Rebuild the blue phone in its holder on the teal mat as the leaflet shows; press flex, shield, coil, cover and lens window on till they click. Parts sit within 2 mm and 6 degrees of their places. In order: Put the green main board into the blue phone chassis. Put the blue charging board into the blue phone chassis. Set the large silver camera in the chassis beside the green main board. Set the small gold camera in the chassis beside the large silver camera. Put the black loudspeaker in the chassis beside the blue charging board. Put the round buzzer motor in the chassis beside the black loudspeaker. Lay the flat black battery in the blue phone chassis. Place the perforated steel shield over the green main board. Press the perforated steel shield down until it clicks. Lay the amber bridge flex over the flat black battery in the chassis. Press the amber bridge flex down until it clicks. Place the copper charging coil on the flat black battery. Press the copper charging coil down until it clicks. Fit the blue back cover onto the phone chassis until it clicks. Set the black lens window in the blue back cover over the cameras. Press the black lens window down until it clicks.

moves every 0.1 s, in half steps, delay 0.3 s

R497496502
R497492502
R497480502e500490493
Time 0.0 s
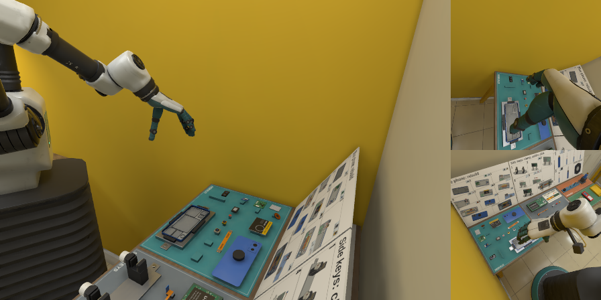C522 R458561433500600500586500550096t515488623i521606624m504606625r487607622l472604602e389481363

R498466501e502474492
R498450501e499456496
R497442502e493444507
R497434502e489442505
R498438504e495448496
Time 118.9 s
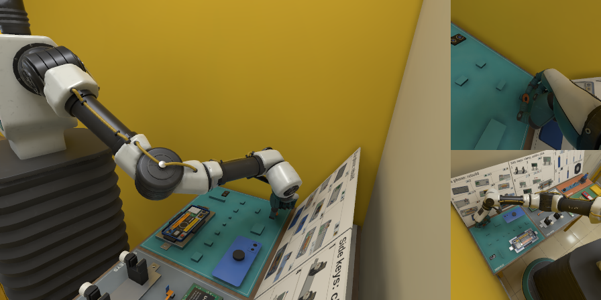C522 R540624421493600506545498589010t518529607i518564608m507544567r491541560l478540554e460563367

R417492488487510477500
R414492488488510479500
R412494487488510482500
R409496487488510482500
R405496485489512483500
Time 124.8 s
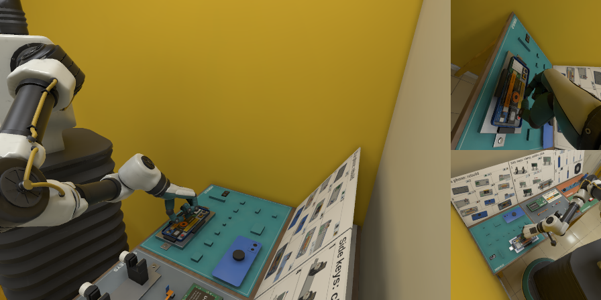C522 R472620404524595478568500573001t518534606i519557608m507544573r490540566l479539559e420548325

hold
hold
R502500506504500499500
R506502508513500501500
R505504511518500502500e630396506
R502504513515498504500e611414514
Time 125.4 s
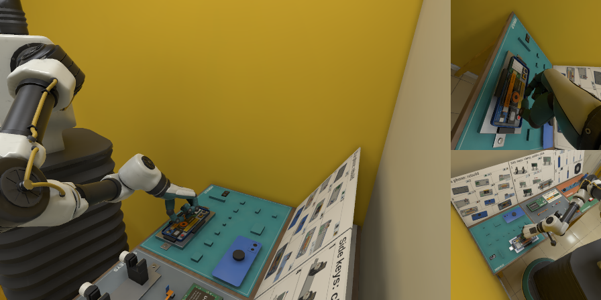C522 R472620404524595478568500573000t518536607i519557608m507544574r490540566l478539560e420547325

R499506513512500504500e551462511
R498502511508500502500e509492503
hold
hold
hold
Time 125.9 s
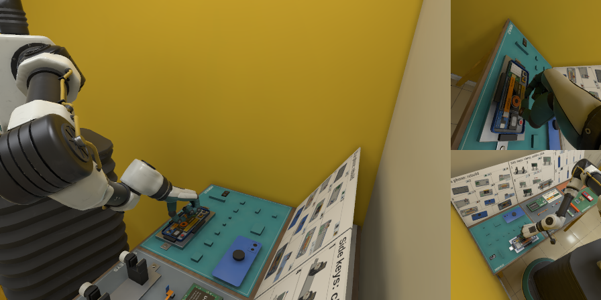C522 R473621406522597489568493573000t518536607i519557608m507544574r490540566l478539560e439533327

hold
R499500503502512503500e441544487
R499500503503522508500
R495500503507530510500
R492502503508538512500
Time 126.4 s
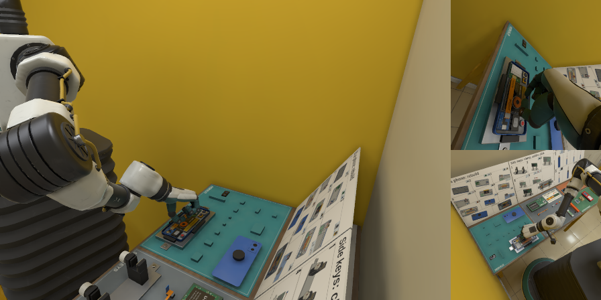C522 R473621406522597490568492573000t518536607i519557608m507544574r490540566l478539560e436535326

R493506500511552517500
R493508500514556517500
R493508500515552514500
R494512499512542511500
R496514501510532508500
